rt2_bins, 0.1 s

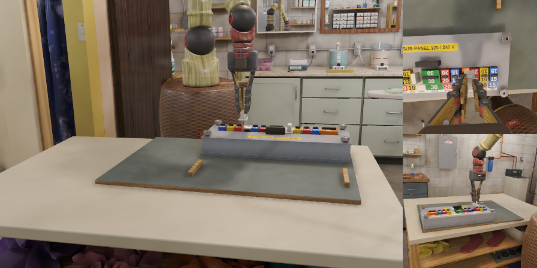R 536 73 150, 0 0 -100, -38 -92 0, 11. Camera 1853 -234 410, -96 12 -25, 13 99 -3

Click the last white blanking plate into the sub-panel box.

0 129 130 127 128 128 128 255
